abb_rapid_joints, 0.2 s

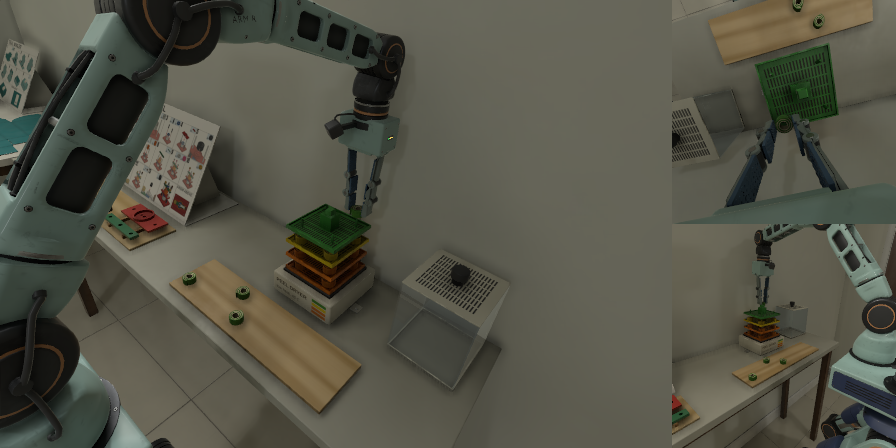R joints -4 33 -12 71 7 76 -8, 602 -32 1038, 0 0 -100, 0 100 0, 29. Torso joints 313. Base. Camera 43 -376 1401, 69 49 -54, 62 -78 8
MoveAbsJ [-4.3,33.4,-12.2,71.3,7.0,75.9,-7.6], vmax, fine, tool0;
g_MoveTo 29.5;
Set_torso [313.1];
Set_base [0.0,0.0,0.0];

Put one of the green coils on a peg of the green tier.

MoveAbsJ [-4.3,33.7,-12.1,72.1,7.0,74.8,-7.6], vmax, fine, tool0;
g_MoveTo 26.8;
Set_base [-0.1,0.0,0.0];
